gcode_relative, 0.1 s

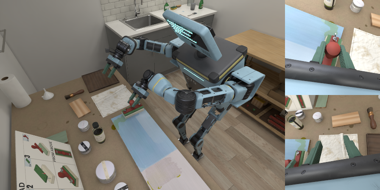R 605 -343 223, 75 15 -65, 20 -98 0, 54. L 554 -121 101, 77 10 -64, 13 -99 1, 34. Base. Camera 853 553 845, -36 -64 -68, -85 53 -4

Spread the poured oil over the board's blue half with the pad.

T2 G91 G1 X21.7 Y1.3 Z0.0 A0.0 B0.0 C0.0 S0.0
